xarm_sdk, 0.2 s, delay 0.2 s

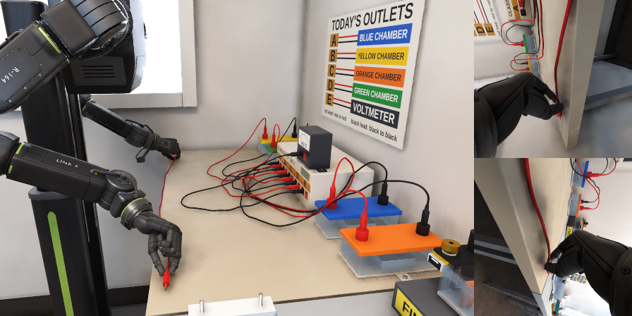R 184 -376 16, 3 -76 -65, 100 0 5, 0, tips 12 32 104, 13 48 105, 6 37 55, -8 34 50, -18 34 45. L 181 369 16, 16 75 -64, -98 19 -3, 0, tips 17 -32 104, 15 -48 105, 6 -37 56, -8 -34 50, -18 -34 45. Base. Camera 234 -935 410, 15 94 -30, 99 -15 0
right.set_servo_cartesian([184.0, -376.1, 16.4, 175.9, 49.7, 86.9])
right.set_gripper_position(0)
right.move_thumb(12.4, 31.6, 104.1)
right.move_index(13.3, 48.1, 105.3)
right.move_middle(5.7, 37.2, 55.2)
right.move_ring(-8.2, 34.5, 49.5)
right.move_little(-17.9, 33.7, 44.6)
left.set_servo_cartesian([181.0, 369.0, 16.4, -176.9, 50.1, -98.4])
left.set_gripper_position(0)
left.move_thumb(17.5, -31.8, 103.6)
left.move_index(14.8, -48.2, 105.0)
left.move_middle(5.7, -37.2, 56.2)
left.move_ring(-8.0, -34.4, 50.4)
left.move_little(-18.1, -33.8, 45.4)
base.move(0.0, 0.0, 0.0)

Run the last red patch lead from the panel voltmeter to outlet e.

right.move_thumb(13.2, 38.2, 102.0)
right.move_index(14.2, 42.2, 103.4)
right.move_middle(5.7, 37.1, 55.0)
right.move_ring(-8.2, 34.6, 49.4)
right.move_little(-17.7, 33.7, 44.5)
left.move_thumb(15.5, -36.8, 101.6)
left.move_index(15.5, -42.5, 103.1)
left.move_middle(5.6, -37.1, 56.8)
left.move_ring(-8.0, -34.5, 50.3)
left.move_little(-18.0, -33.9, 45.3)
base.move(-0.1, 0.0, 0.0)
